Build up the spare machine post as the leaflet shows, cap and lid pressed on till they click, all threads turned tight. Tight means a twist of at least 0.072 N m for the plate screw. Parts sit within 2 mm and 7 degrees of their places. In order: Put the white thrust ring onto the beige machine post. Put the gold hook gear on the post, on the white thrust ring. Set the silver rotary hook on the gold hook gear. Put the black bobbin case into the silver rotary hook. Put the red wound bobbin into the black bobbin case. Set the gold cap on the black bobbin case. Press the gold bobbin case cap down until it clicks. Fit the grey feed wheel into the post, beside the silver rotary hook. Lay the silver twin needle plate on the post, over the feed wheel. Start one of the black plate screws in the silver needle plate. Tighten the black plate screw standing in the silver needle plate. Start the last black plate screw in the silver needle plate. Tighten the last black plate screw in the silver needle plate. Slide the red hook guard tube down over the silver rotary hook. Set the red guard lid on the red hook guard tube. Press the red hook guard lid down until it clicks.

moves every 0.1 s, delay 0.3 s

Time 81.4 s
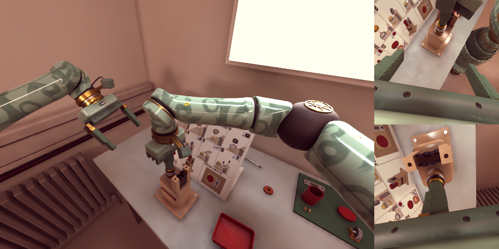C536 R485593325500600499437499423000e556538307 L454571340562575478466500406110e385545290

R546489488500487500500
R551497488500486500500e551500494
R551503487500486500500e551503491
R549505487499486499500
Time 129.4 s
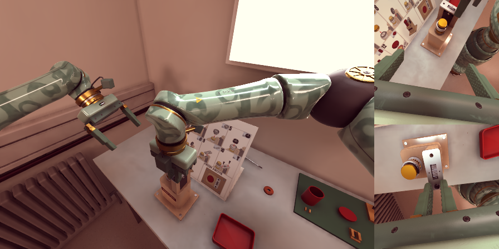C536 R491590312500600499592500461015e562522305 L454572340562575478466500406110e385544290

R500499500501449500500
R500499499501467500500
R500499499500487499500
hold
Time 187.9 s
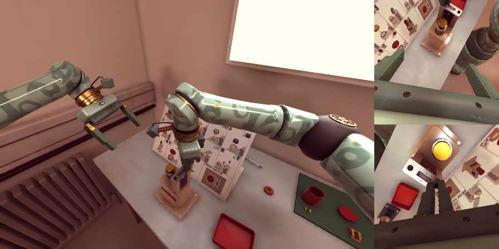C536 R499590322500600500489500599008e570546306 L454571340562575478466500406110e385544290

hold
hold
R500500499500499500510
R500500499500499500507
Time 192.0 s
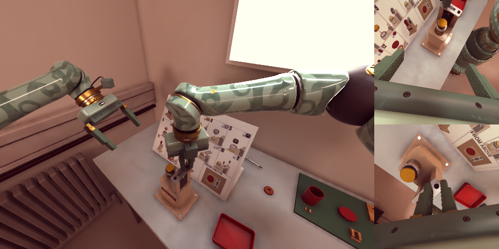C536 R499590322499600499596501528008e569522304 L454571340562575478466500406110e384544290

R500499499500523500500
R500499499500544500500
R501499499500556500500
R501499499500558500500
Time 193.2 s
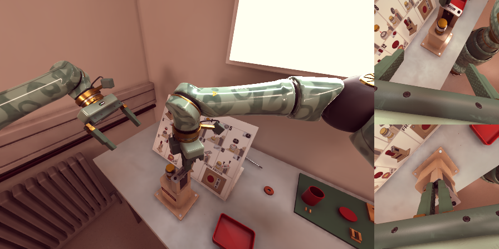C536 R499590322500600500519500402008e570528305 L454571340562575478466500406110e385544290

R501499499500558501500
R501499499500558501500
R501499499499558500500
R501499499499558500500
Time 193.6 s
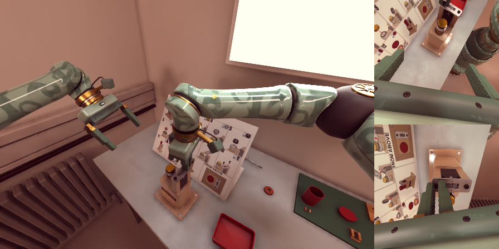C536 R499590322500600500440500420008e571532306 L454572340562575478466500406110e385544290

R501499499500558500500
R501499499500558500500
R501499499500558500500
R501499499500559500500e499516501
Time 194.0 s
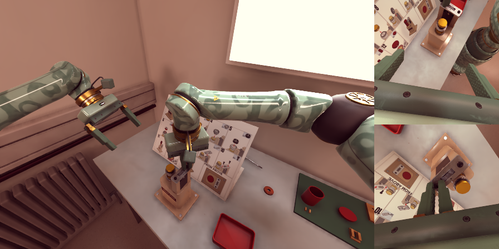C536 R499590322499600499402499480008e571535306 L454572340562575478466500406110e385544290

R500499499500559500500
R500500499500558500500
R500500499500558500500
R500500499500558501500
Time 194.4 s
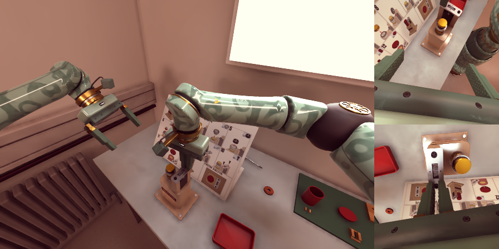C536 R499590322500600500426500568008e570542306 L454572340562575478466500406110e385544290

R500500499500558501500
R500500499500554501500
R500500499500535500500
hold
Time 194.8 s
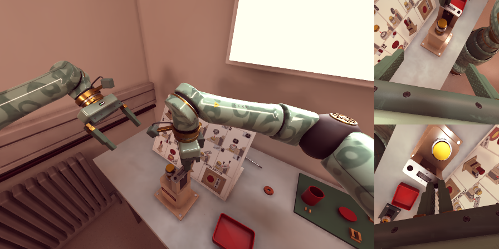C536 R499590322500600500501500600008e569547306 L454571340562575478466500406110e385544290

R500500499500502500500
hold
hold
R500500499500500500510
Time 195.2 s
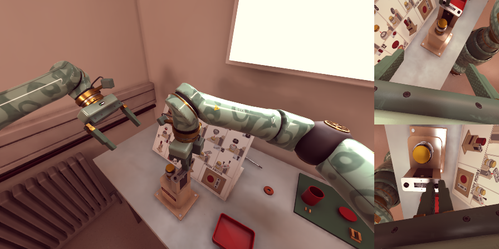C536 R499590322500600500541500591008e569549306 L454571340562575478466500406110e384544290

R500500499500500500507
hold
hold
hold
hold
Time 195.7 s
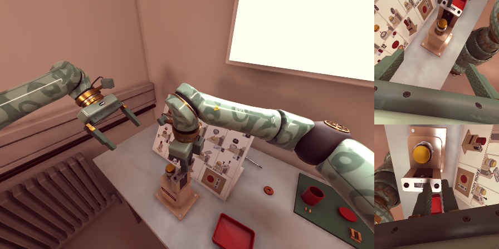C536 R499590322500600500541500591015e569549306 L454572340562575478466500406110e385544290

R501500499500496500500
R501500499500478500500
R500500499500458500500
R500499500500447500500
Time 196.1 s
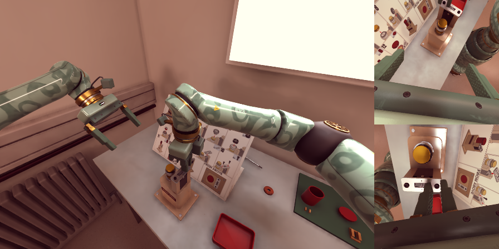C536 R499590322500600500541500591015e569549306 L454571340562575478466500406110e385544290

R501499500500445500500
R501500500500445500500e502489500
R500499499500444500500
R500499499500445500500
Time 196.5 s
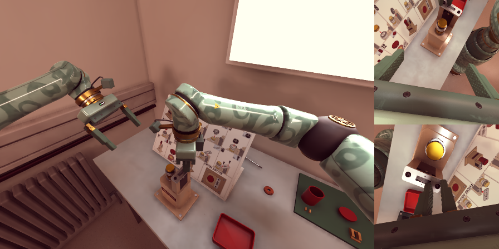C536 R499590322499600500483500599015e570544307 L454571340562575478466500406110e384544290

R500499500500445500500
R500499500500445500500
R500499499500445500500
R500499499501445500500
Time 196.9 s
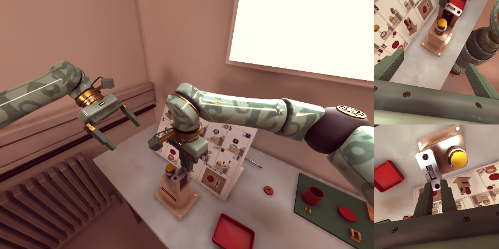C536 R499590322499600499418500557015e571539306 L454572340562575478466500406110e385544290

R500499500501444500500e501491499
R500500500500444500500
R500500500500445500500
R500499499500445500500
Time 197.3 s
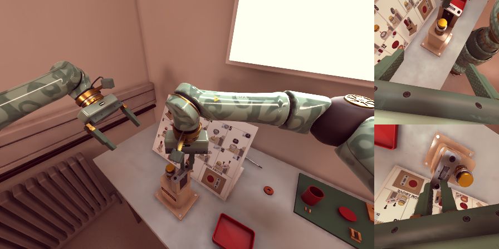C536 R499590322499600500402499482015e571534306 L454572340562575478466500406110e385544290

R500499499500445500500
R500499499500445500500
R500499500500445500500
R500499500500445500500
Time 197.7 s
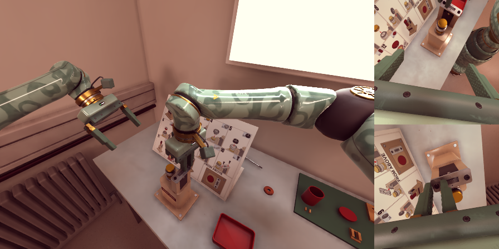C536 R499590322499600499444499417015e570530306 L454571340562575478466500406110e385544290

R500499500500445500500e500495499
R501499499501445500500
R501500499500448500500
R500500499500466500500
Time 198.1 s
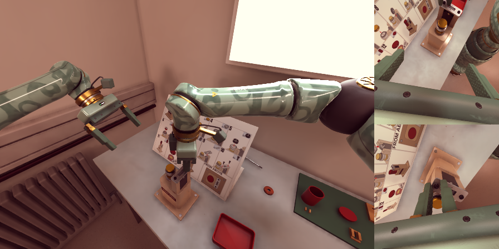C536 R499590322500600499520499402015e570526305 L454571340562575478466500406110e384544290

hold
hold
hold
R500499500
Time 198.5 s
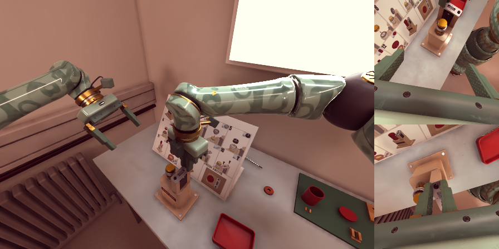C536 R499590322499600499571500430015e569525305 L454571340562575478466500406110e384544290

R500499500500500500485
hold
hold
hold
R501499499500504500500
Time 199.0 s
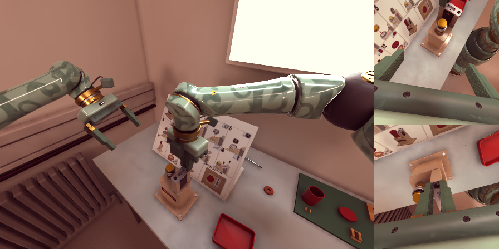C536 R499590322499600499571500430008e569525305 L454571340562575478466500406110e384544290

R501499499500522500500
R501499499500541500500
R501499499500551500500
R501499499500554500500
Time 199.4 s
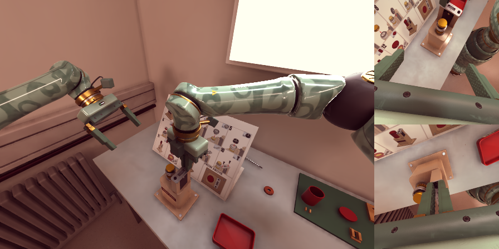C536 R499590322499600499562500422008e570525305 L454571340562575478466500406110e385544290

R501499499500555500500
R501499499500555500500
R501499499500554500500e500511502
R501499499500554500500
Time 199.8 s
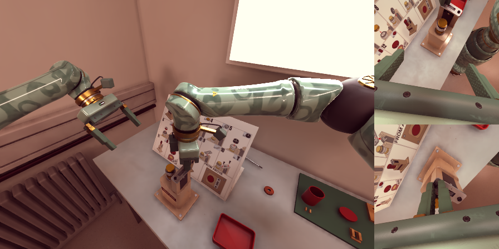C536 R499590322499600500492499400008e570527305 L454571340562575478466500406110e385544290

R501499499500554500500
R501499499500554500500
R501499499500554500500
R501499499500554500500
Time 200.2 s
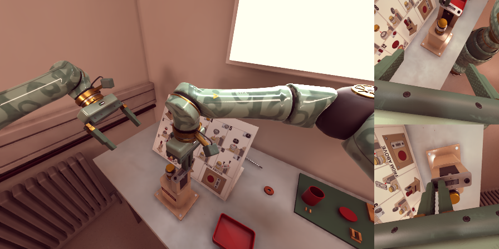C536 R499590322500600500425499434008e570532306 L454571340562575478466500406110e385544290

R501499499500554500500
R501499499500554500500
R501499499500555500500
R500500499500555500500
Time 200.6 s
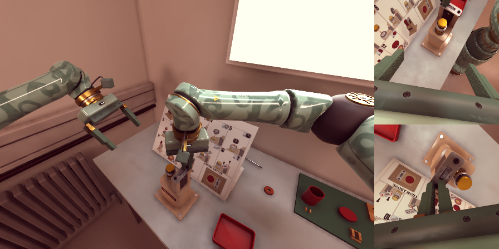C536 R499590322500600500400500506008e571536306 L454571340562575478466500406110e385544290

R501500499500554500500e498516501
R501500499500550500500
R501500499500533500500
hold
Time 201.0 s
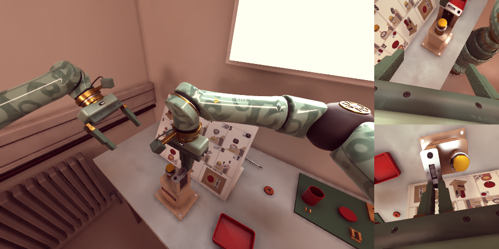C536 R499590322500600500433500574008e570541307 L454571340562575478466500406110e385544290

R500500498500502500500
hold
R500500498500500500510
R500500498500500500507
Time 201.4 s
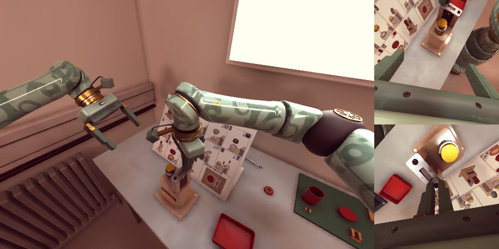C536 R499590322500600500457500590008e570543307 L454571340562575478466500406110e384544290

hold
hold
hold
hold
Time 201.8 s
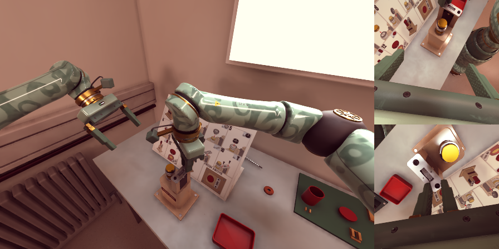C536 R499590322500600500457500590015e570543307 L454571340562575478466500406110e384544290

hold
R500499500500496500500
R500499500500478500500
R500499500500459500500
R500499499500449500500
R500500499500446500500
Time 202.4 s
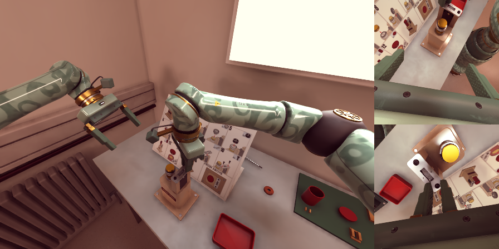C536 R499590322500600499452500588015e570542307 L454571340562575478466500406110e384544290

R500500499500445500500
R500499500500446500500
R500499500500446500500
R500499499500446500500
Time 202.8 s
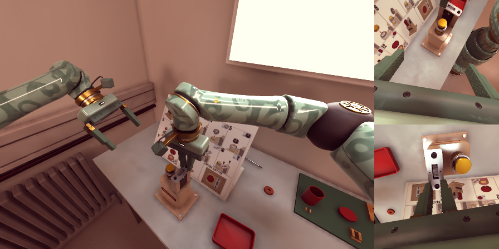C536 R499590322500600499406500534015e570537306 L454571340562575478466500406110e384544290

R500499499500446500500
R500499499500446500500e500493499
R500499500500446500500
R501499500500446500500
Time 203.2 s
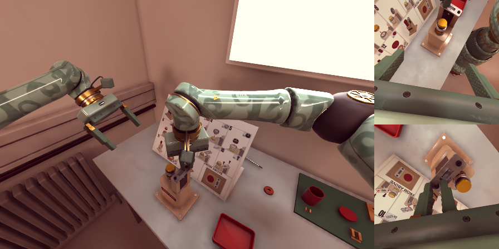C536 R499590322500600499409499459015e570532306 L454571340562575478466500406110e384544290

R500499500500446500500
R500499499500446500500
R500500499500446500500
R500500499500446500500
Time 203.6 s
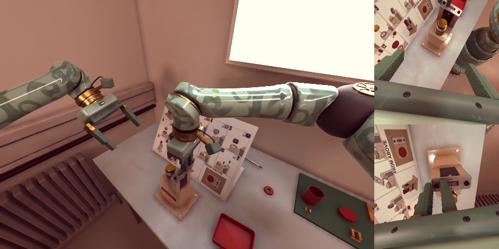C536 R499590322500600499464499407015e570528305 L454571340562575478466500406110e384544290

R501499500500446500500
R500499500500449500500
R500499500500467500500
R500500499
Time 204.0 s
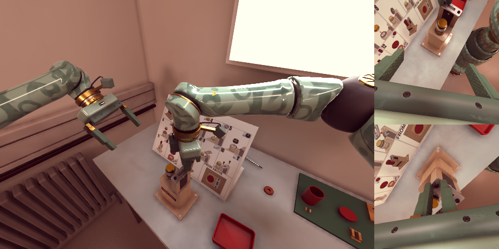C536 R499590322500600499539499408015e569525305 L454571340562575478466500406110e384544290

hold
hold
R500499499500500500485
hold
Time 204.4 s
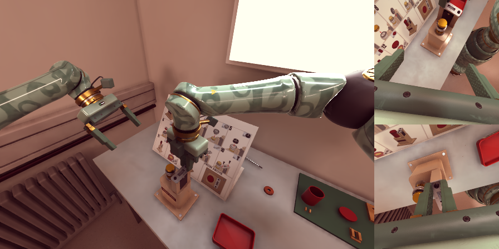C536 R499590322500600499571500430015e569524304 L454571340562575478466500406110e384544290

hold
hold
R501500499500512500500
R501500499500532500500e503506501
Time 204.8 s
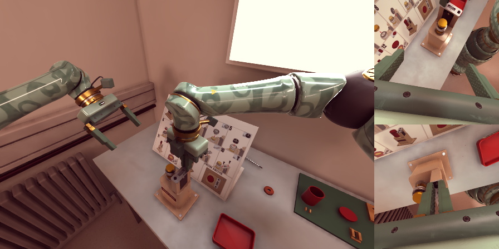C536 R499590322500600499571500430008e569524304 L454571340562575478466500406110e384544290

R501500499500548500500
R501500499500554500500
R501500499500555500500
R500500499500554500500
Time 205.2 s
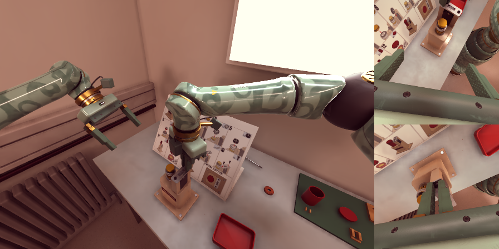C536 R499590322499600499540500408008e570525305 L454571340562575478466500406110e385544290

R500500499500554500500
R500500499500555500500e500512502
R500500499500555500500
R500500499500554500500
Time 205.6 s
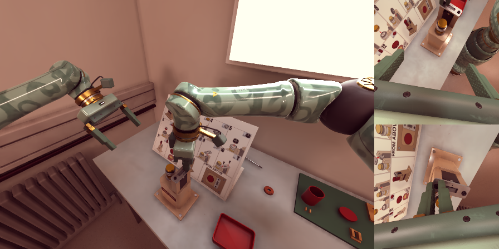C536 R499590322500600499464499407008e570528305 L454571340562575478466500406110e384544290

R500500499500554500500
R500500500500554500500
R500500500500554500500
R500500500500554500500
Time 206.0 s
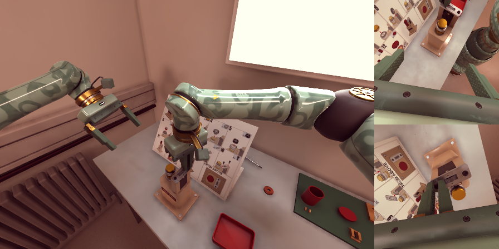C536 R499590322500600499409499459008e570533306 L454571340562575478466500406110e384544290

R501500499500555500500
R501500499500555500500
R501500499500555500500
R501500499500554500500
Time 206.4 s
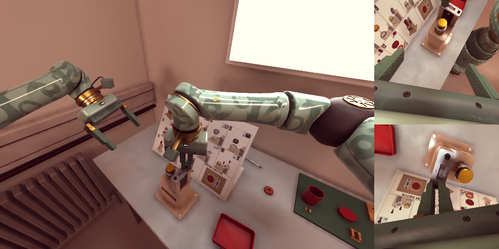C536 R499590322500600499406500534008e570537306 L454571340562575478466500406110e385544290

R501500499500542500500e500513500
R500500499500522500500
hold
hold
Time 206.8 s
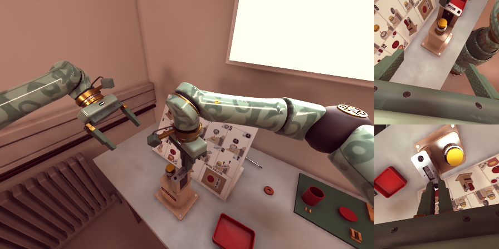C536 R499590322499600499452500588008e570542306 L454572340562575478466500406110e385544290

hold
R500500499500500500510
R500500499500500500507
hold
